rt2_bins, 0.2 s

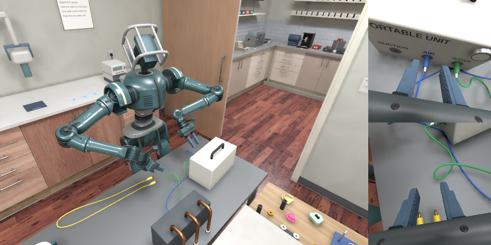R 379 -201 109, 11 66 -75, 99 -16 1, 34. L 407 59 143, 70 5 -71, 7 -100 0, 34. Base. Camera 1022 -708 899, -58 62 -53, 72 69 2

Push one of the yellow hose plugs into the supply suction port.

0 106 107 107 129 129 123 177 128 128 128 128 128 128 177 128 128 128
